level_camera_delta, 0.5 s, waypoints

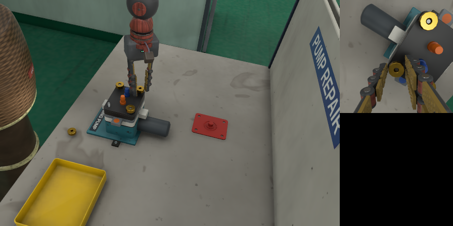R -40 586 697, 0 100 0, -94 0 -35, 31. Camera 737, 7 71 70, 100 -10 0

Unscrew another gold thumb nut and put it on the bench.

R500500500500630500500
